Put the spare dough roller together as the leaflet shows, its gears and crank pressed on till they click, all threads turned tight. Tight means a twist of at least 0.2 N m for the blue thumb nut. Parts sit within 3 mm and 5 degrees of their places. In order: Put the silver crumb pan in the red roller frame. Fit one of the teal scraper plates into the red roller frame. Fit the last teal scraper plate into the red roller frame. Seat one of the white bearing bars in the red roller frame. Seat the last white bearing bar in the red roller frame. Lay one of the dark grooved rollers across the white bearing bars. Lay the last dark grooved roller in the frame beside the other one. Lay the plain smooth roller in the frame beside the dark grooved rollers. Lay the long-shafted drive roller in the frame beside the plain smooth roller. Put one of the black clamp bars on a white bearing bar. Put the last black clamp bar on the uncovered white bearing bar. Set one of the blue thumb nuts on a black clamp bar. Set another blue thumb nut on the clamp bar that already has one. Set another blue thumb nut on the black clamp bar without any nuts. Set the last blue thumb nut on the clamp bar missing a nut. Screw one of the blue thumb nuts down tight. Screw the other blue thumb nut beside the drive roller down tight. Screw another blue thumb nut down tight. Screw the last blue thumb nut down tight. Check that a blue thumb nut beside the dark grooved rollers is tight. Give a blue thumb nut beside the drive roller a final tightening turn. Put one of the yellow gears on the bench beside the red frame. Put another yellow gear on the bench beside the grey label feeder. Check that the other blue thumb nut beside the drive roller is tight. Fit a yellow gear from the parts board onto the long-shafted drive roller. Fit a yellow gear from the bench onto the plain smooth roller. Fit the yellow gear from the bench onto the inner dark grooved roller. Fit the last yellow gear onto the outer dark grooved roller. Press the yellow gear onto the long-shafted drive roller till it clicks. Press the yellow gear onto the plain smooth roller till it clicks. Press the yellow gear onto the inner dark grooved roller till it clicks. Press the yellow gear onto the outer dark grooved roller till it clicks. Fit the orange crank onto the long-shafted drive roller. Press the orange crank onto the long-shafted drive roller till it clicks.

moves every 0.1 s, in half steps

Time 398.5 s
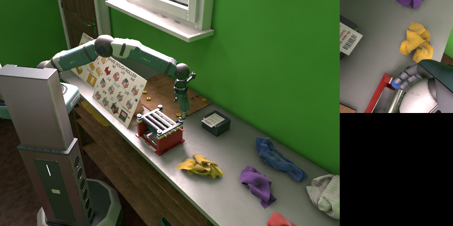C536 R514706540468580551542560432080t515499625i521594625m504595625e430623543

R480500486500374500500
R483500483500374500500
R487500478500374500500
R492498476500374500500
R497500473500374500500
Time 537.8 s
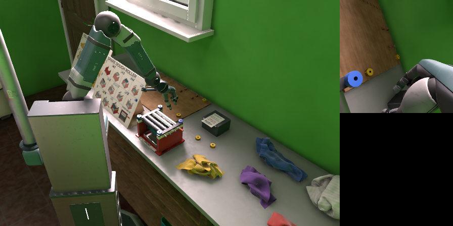C536 R504713561530594483549500587022t515521624i515572625m506543574e439588515

R405502530496470492500
R437504519496480495500
R470502511
hold
hold
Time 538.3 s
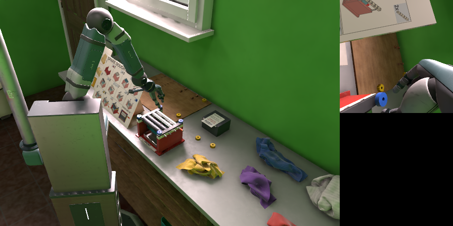C536 R491713565536592486535500594022t515521624i515572625m506543574e434586515

hold
R499500502500500500500
R499502502
R497510500
R497520500
R499524502
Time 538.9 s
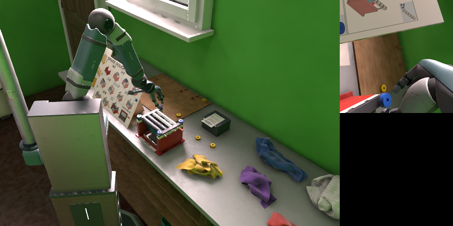C536 R490716565536592487535500594022t515521624i515572625m506543574e435587517

R499522502500500500500
R499514502
hold
hold
hold
Rt500506500i500495500
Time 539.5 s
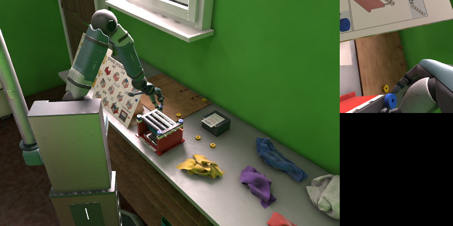C536 R490718566536592487535500594022t515521624i515572625m506543574e437589519

hold
Ri500495500
Rt500505500i500495500
Rt500499500i500495500
R500500500t500499500i500495500
